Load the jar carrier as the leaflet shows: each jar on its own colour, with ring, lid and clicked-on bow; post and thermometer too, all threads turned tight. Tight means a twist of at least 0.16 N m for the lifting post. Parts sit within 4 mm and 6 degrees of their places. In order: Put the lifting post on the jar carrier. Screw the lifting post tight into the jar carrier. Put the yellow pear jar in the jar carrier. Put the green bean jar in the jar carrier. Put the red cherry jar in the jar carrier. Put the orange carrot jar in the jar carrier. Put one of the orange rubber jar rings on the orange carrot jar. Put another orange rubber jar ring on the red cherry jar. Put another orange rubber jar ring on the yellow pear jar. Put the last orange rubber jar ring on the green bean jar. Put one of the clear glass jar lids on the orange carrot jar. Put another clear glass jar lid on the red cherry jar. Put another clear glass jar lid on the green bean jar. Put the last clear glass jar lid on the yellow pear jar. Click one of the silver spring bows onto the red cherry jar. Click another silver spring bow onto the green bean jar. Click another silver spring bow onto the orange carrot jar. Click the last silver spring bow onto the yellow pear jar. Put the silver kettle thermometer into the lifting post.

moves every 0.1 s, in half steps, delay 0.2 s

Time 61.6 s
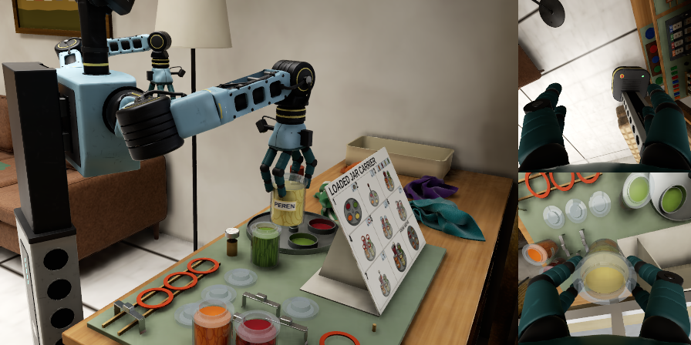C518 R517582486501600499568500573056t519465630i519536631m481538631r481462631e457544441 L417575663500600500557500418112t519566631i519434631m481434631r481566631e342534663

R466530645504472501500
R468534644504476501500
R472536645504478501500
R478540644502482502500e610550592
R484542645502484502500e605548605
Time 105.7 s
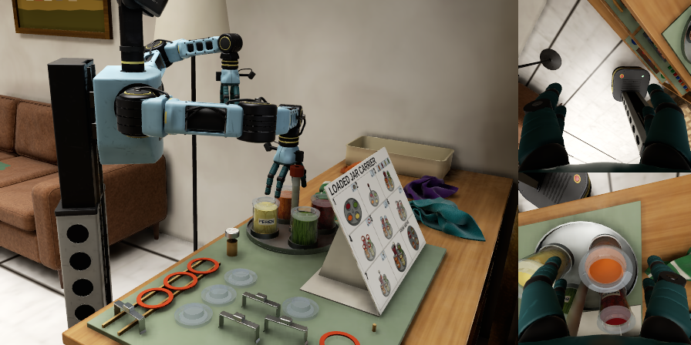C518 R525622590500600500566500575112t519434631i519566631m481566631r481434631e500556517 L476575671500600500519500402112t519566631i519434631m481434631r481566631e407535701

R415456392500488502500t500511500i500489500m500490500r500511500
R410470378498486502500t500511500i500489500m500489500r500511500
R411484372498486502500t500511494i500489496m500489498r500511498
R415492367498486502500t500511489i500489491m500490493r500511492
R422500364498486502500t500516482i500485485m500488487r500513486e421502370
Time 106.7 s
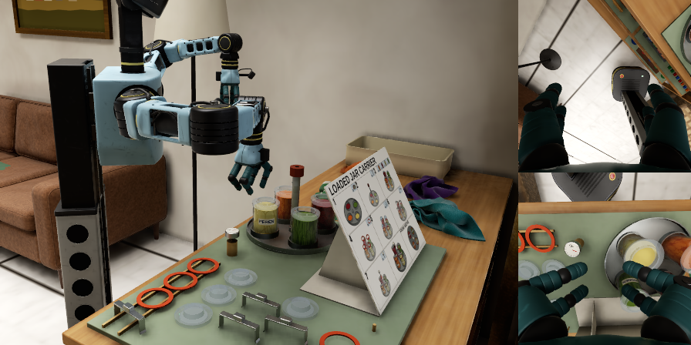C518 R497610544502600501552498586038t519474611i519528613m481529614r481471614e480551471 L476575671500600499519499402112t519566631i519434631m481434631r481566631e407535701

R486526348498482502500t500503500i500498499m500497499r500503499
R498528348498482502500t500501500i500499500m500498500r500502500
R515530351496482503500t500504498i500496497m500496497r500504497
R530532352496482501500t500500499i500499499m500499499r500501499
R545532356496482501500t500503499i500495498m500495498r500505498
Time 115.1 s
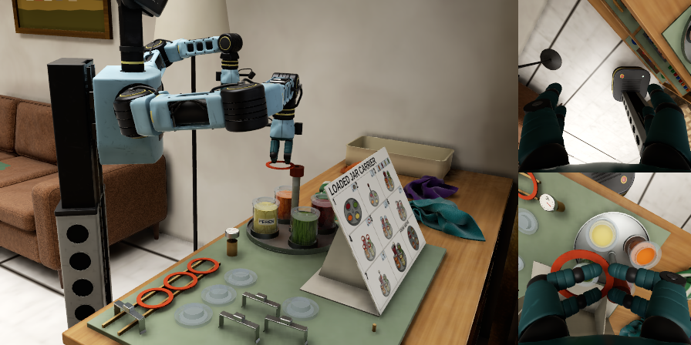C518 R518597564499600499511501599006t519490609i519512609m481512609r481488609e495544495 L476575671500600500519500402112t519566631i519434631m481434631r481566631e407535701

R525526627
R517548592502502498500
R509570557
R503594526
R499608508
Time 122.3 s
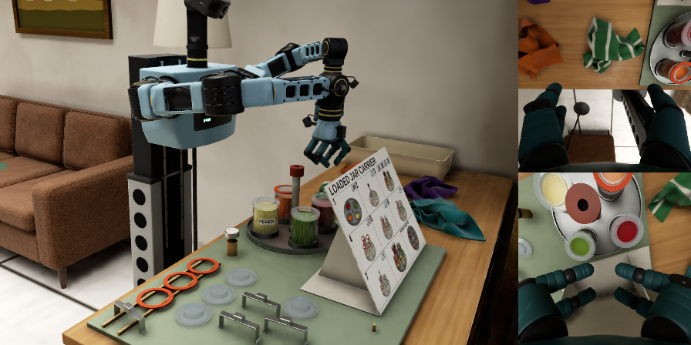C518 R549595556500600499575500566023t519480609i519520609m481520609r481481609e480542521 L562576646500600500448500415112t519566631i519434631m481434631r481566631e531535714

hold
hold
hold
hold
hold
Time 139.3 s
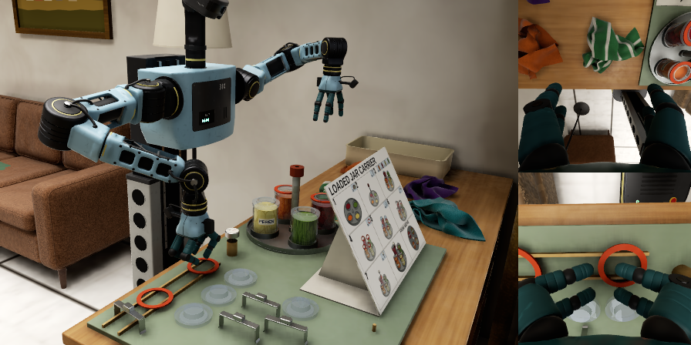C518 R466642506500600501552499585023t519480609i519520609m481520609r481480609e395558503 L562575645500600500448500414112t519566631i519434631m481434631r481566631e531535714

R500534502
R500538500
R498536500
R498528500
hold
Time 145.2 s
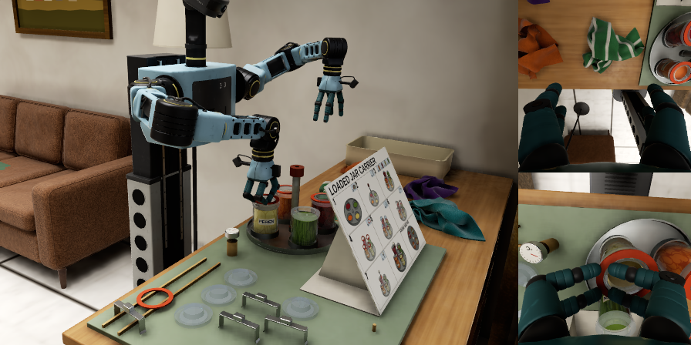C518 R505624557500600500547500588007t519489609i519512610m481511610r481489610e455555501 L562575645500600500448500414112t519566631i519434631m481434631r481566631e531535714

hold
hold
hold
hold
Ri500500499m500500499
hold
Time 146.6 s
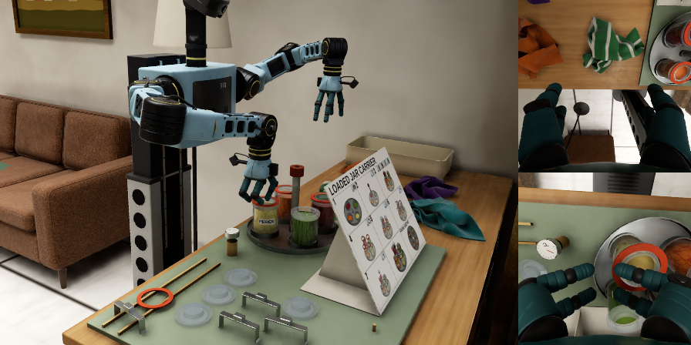C518 R503621550500600500547500588022t519481609i519519609m481519609r481481610e447553498 L562575646500600500448499414112t519566631i519434631m481434631r481566631e531535714

R426526375
R423528378498504500500
R419532381
R418534385498504502500
R414536386
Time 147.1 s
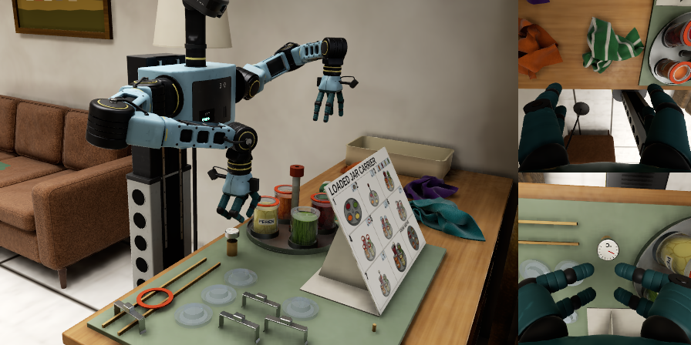C518 R490624526501600501548499588022t519481609i519519609m481520609r481481610e420555495 L562575645500600500448499414112t519566631i519434631m481434631r481566631e531535714

R410538388
R409540391498502500500
R406540395498504500500e423504536
R404540398e432504539
R405538406e445506534
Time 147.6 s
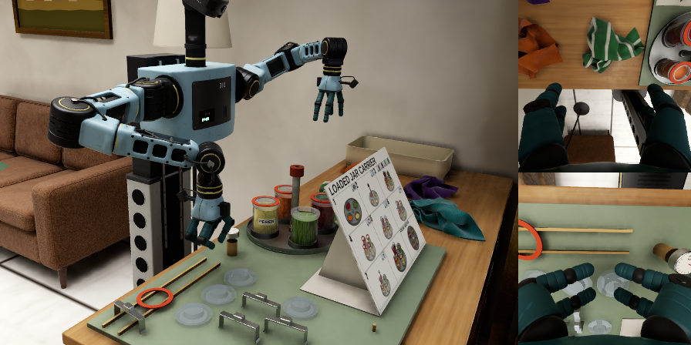C518 R473632503500600501549499587022t519481609i519519609m481520609r481481610e399556501 L562575645500600500448500414112t519566631i519434631m481434631r481566631e531534714

R411538417498502500500e454504529
R429534436
R447528455
R469516475
hold
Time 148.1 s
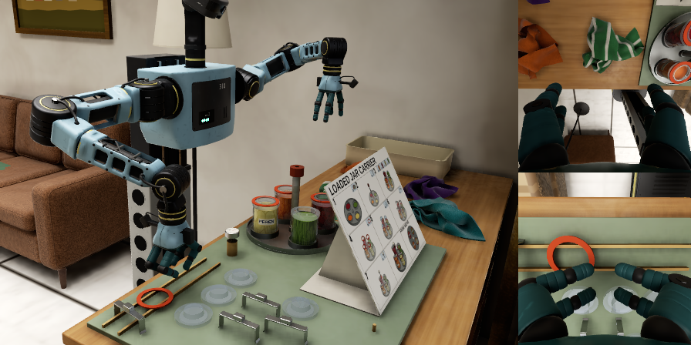C518 R455640484501600501551499586022t519481609i519519609m481520609r481481610e388557507 L562575645500600500448500414112t519566631i519434631m481434631r481566631e531535714

hold
R498500500
hold
hold
hold
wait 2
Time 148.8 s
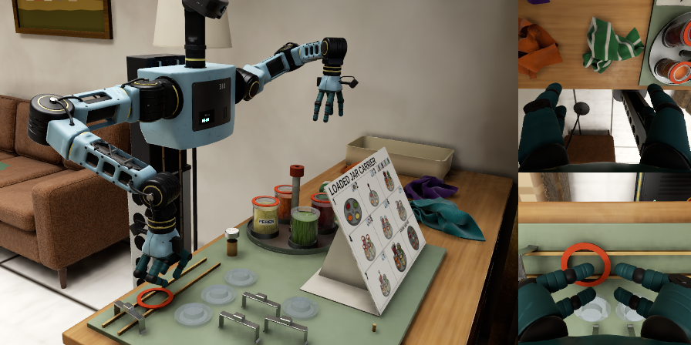C518 R452642481500600500551500586022t519481609i519519609m481520609r481481610e386557508 L562575645500600500448500414112t519566631i519434631m481434631r481566631e531535714

R501498504
hold
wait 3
R496510501500502500500
R496520501
R496532501
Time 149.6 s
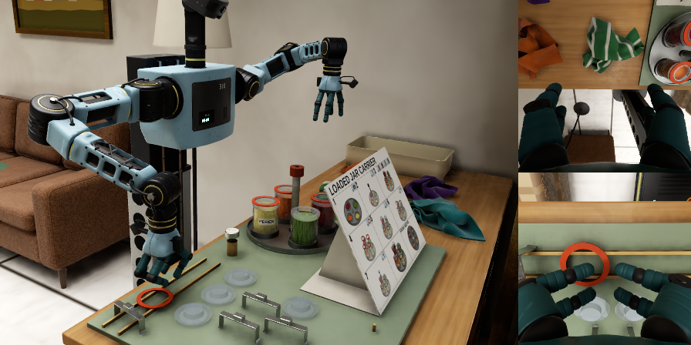C518 R452642481500600500551500586022t519481609i519519609m481520609r481481610e386557508 L562575645500600500448500414112t519566631i519434631m481434631r481566631e531535714

R496538501
R498536500
R498528500
hold
hold
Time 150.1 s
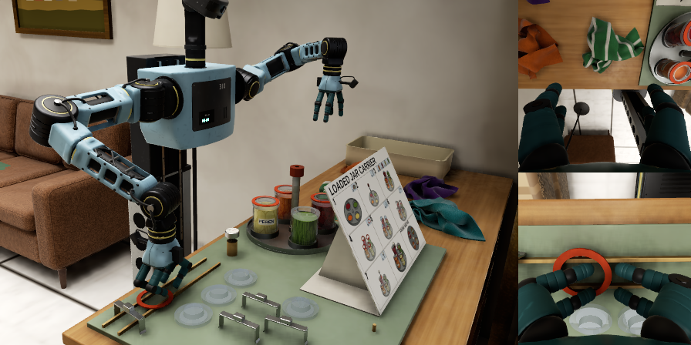C518 R451648481500600501552499585022t519481609i519519609m481520609r481481610e388557506 L562575645500600500448500414112t519566631i519434631m481434631r481566631e531535714

hold
Rt500505500i500495500m500495500r500505500
hold
Rt500505500i500495500m500495500r500505500
Rt500505500i500495500m500495500r500505500
Rt500505500i500495500m500495500r500505500
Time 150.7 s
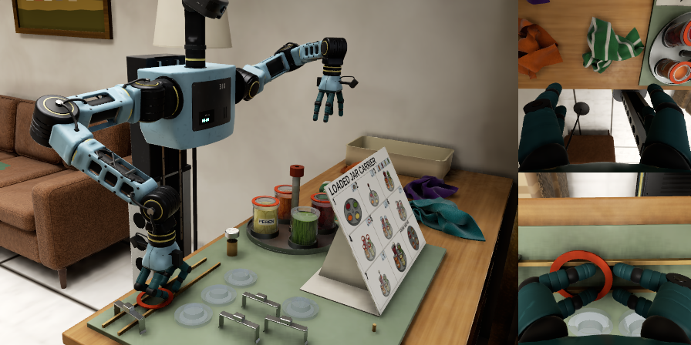C518 R451650481500600500552500585016t519484609i519516609m481517609r481484609e389557506 L562575645500600500448500414112t519566631i519434631m481434631r481566631e531535714

Rt500505500i500495500m500495500r500505500
Rt500505500i500495500m500495500r500505500
Rt500501498i500498498m500498498r500502498
Rt500503497i500496496m500496496r500505496
Rt500504495i500493494m500493494r500507494
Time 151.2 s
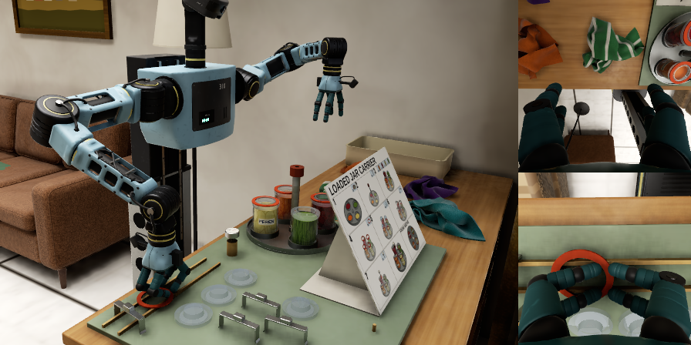C518 R451649481500600500552500585006t519489611i519512610m481512610r481489610e389557506 L562575645500600500448500414112t519566631i519434631m481434631r481566631e531535714

Rt500505496
hold
hold
R503490504500502500500
R508478509500504500500
R528468521498510500500
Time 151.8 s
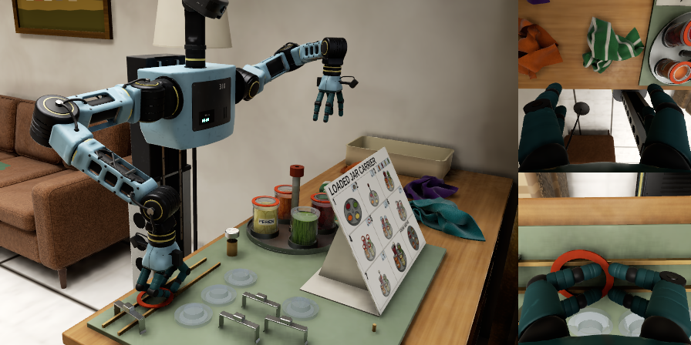C518 R451650481500600500552500585006t519489609i519512609m481512609r481489610e389557506 L562575645500600500448500414112t519566631i519434631m481434631r481566631e531535714

R550462538498518500500
R577456555500528500500
R596454570500538500500
R608450578500542500500
R613450583500544500500
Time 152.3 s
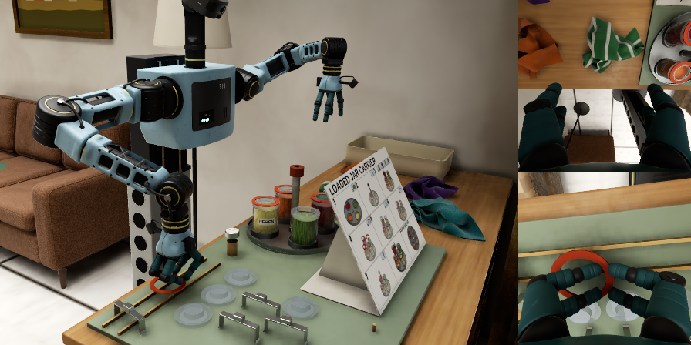C518 R460643487500600500561500579006t519489609i519512609m481512609r481489610e391557505 L562575645500600500448500414112t519566631i519434631m481434631r481566631e531535714

R615450585502544500500e598494460
R616450587502544500500e610488466
R616452587502544500500
R616452587500544500500
R616454587500544498500
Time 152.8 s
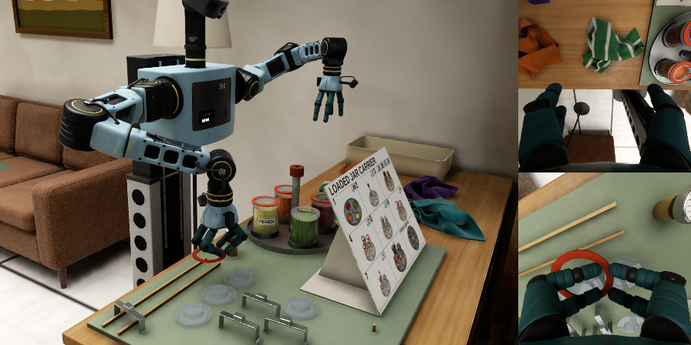C518 R483633503499600500582501557006t519489609i519512609m481512609r481489610e408557498 L562575645500600500448500414112t519566631i519434631m481434631r481566631e531535714

R618454586500546498500
R618456586502546498500e634484510 Le500500500
R618458586502546498500e638482521
R618460586500546498500
R618462586500546498500
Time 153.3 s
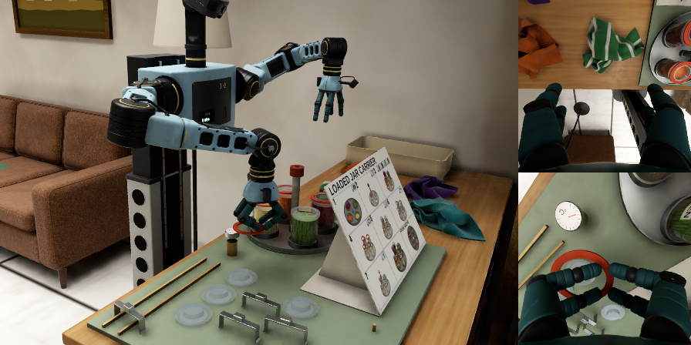C518 R507624520499600500596501529006t519489609i519512609m481512609r481489610e434554495 L562575645500600500448500414112t519566631i519434631m481434631r481566631e531535714

R618466586500546498500
R618472586502544498500
R611484581500542498500e610496569
R597496572500538498500
R570514550499528496500
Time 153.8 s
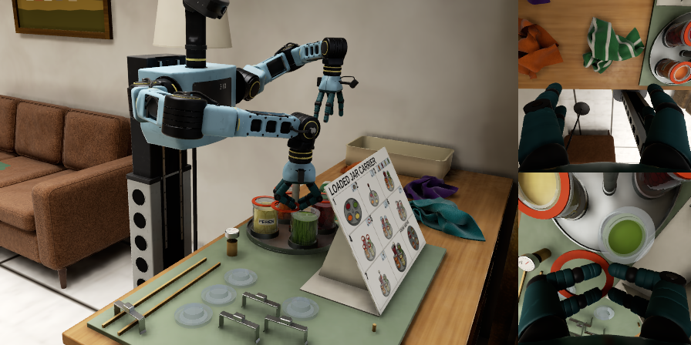C518 R528618536499600499600501501006t519489609i519512609m481512609r481489610e460552504 L562575645500600500448500414112t519566631i519434631m481434631r481566631e531535714

R542524531499518496500
R519524513
hold
hold
hold
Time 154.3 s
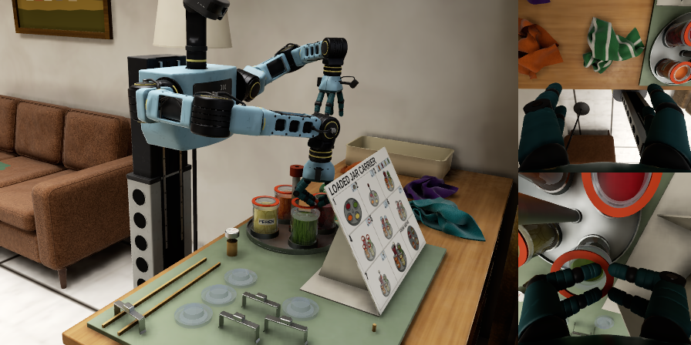C518 R543620546499600499598501482006t519489609i519512609m481512609r481489610e474553514 L562575646500600500448500414112t519566631i519434631m481434631r481566631e531535714

hold
hold
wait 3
R495498497
hold
hold
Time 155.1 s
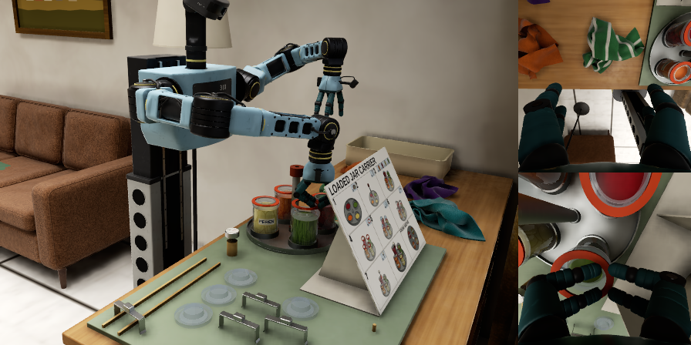C518 R543621546500600499598500482006t519489609i519512609m481512609r481489610e474554514 L562575646500600500448500414112t519566631i519434631m481434631r481566631e531535714

hold
Rt500504497m500493494
hold
hold
R496508499502500500500
R496516499
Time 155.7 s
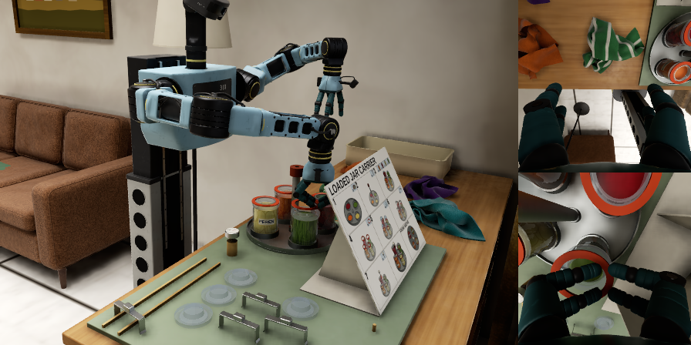C518 R543621546500600499598500482006t519489609i519512609m481512609r481489610e474554514 L562575646500600500448500414112t519566631i519434631m481434631r481566631e531535714

R496520499
R498518498t500503498i500495497m500494496r500505496
R498512500t500501499i500498499m500498499r500502499
Rt500499500i500501500m500501500r500499500
Rt500497500i500504500m500504500r500497500
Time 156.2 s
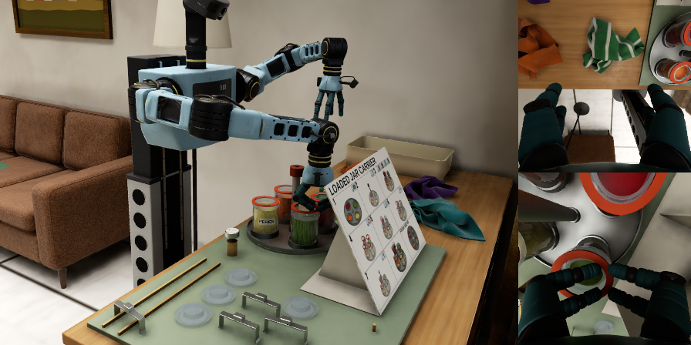C518 R542623546500600500598500482006t519489609i519512609m481512609r481489610e474555514 L562575646500600500448500414112t519566631i519434631m481434631r481566631e531535714

Rt500495500i500505500m500505500r500495500
Rm500503500
Ri500502500
hold
hold
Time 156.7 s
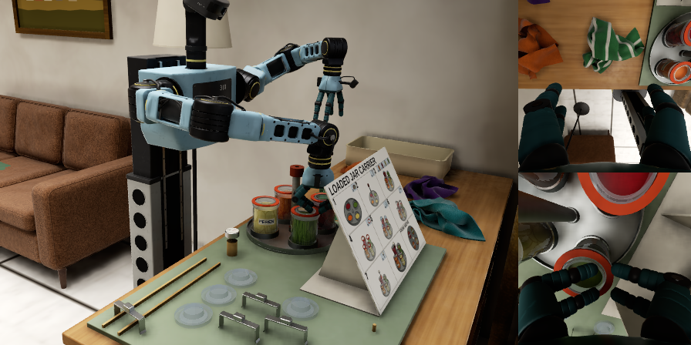C518 R543624546500600500598500482015t519485609i519516609m481516609r481485610e474556514 L562575646500600500448500414112t519566631i519434631m481434631r481566631e531535714

hold
R498488498
R496476499
R496462499
R496458499
R498466498
hold
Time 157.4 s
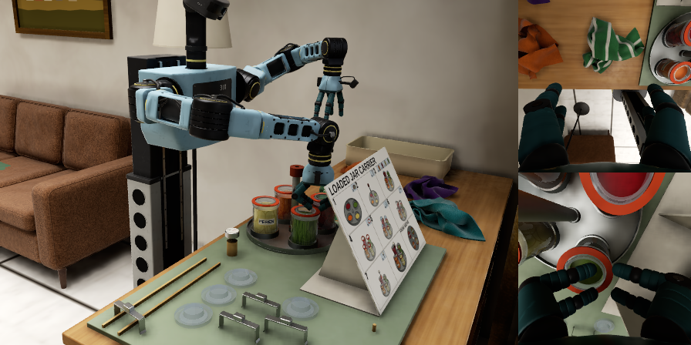C518 R542622546500600500598500482016t519484609i519516609m481516609r481484610e474554514 L562575646500600500448500414112t519566631i519434631m481434631r481566631e531535714

R498492500
hold
hold
hold
Rm500501500
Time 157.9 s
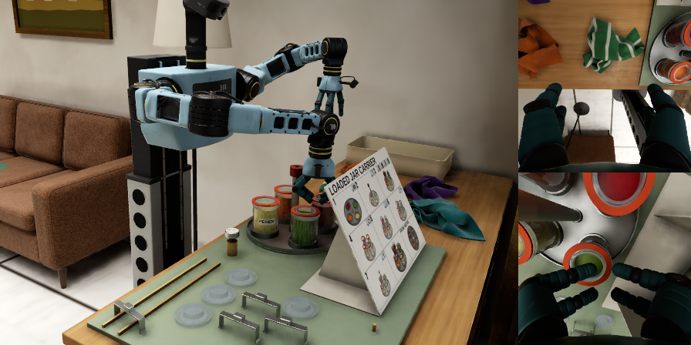C518 R543617546500600500598500482016t519484609i519516609m481516609r481484610e474553514 L562575646500600500448500414112t519566631i519434631m481434631r481566631e531535714

Rt500495507i500505507m500506507r500495507
Rt500480518i500520519m500521519r500480518
Rt500464521i500538522m500539522r500462521
Rt500459513i500540515m500540515r500460515
Rt500472505i500533505m500532505r500467505
Rt500485500r500482500
hold
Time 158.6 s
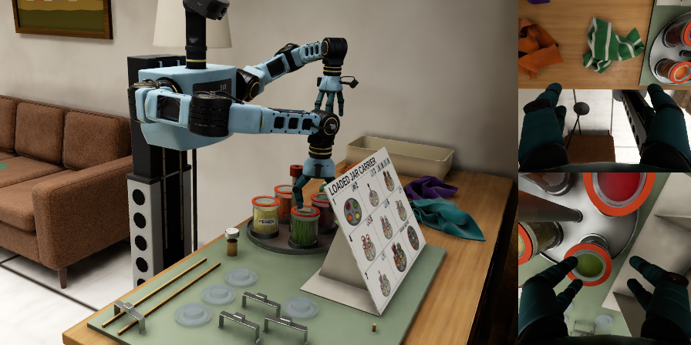C518 R543617546500600500598500482082t519449632i519548631m481548632r481452631e474553514 L562575646500600500448500414112t519566631i519434631m481434631r481566631e531535714

hold
R493488493t500505500i500494500m500495500r500506500
R489476486t500512500i500488500m500488500r500512500
R476472470500502500500i500489500r500511500e474482478
R463478452t500510499i500490499m500490499r500511499e462484468
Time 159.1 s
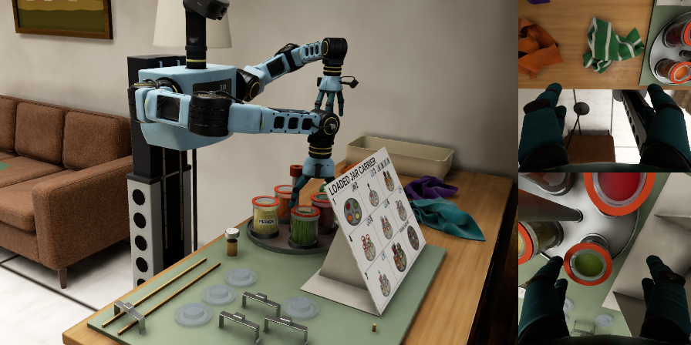C518 R542617546500600500598500482109t519438632i519563632m481563632r481437632e473553513 L562575646500600500448500414112t519566631i519434631m481434631r481566631e531535714

R447492432500504500500t500510499i500489499m500490499r500511499e441488456
R437506420500506500500t500511500i500489500m500489500r500511500
R430516415500506500500t500512500i500488500m500488500r500512500
R424524416500506500500t500512500i500488500m500488500r500512500
R420530419500506502500t500512500i500488500m500488500r500512500
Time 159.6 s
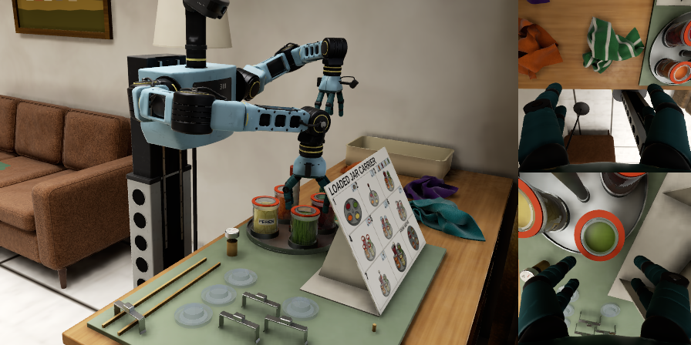C518 R534614535500600500598500479074t519456631i519546631m481546631r481455631e465550507 L562575646500600500448500414112t519566631i519434631m481434631r481566631e531535714

R418532421500506502500t500511500i500488500m500488500r500512500
R419534423500506502500t500505500i500495500m500495500r500505500
R418538428t500503500i500495500m500495500r500505500e414510475
R414540430500506500500t500503499i500496499m500496499r500504499e411508480
R412540433t500507498i500491498m500491498r500509498
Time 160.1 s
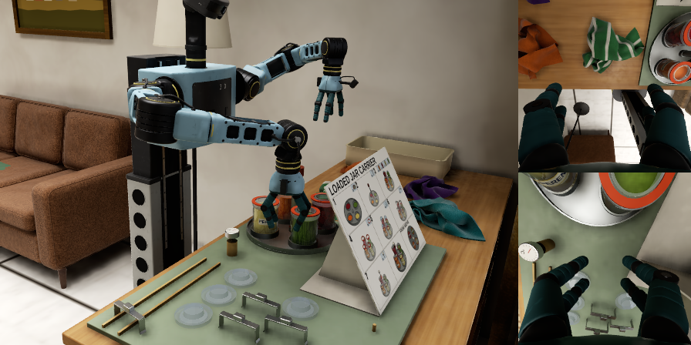C518 R519620518500600500597500475045t519470631i519532631m481532631r481469631e447553498 L562575645500600500448500414112t519566631i519434631m481434631r481566631e531535714

R411542437500506500500t500502500i500497500m500497500r500503500
R414542441t500498501i500500501m500500501r500499501
R420544450500506502500i500502501m500502501r500497501
R431542458
R450538473
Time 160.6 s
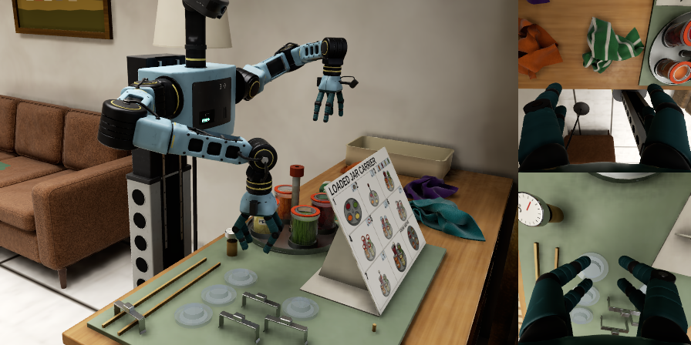C518 R502629505501600501596499472038t519473631i519527631m481527631r481473631e429555495 L562575645500600500448500414112t519566631i519434631m481434631r481566631e531535714

R467532484498502500500
R482520493
hold
hold
R498500500
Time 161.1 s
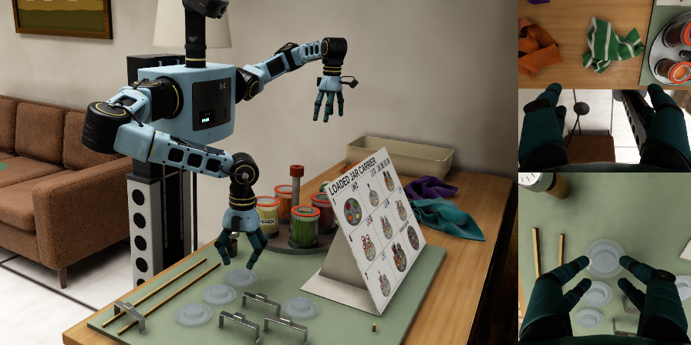C518 R494636500500600500596500470040t519472631i519528631m481528631r481472631e421557495 L562575645500600500448500414112t519566631i519434631m481434631r481566631e531535714

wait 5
R500500502
hold
hold
hold
R500508502
R501520504
R501534504
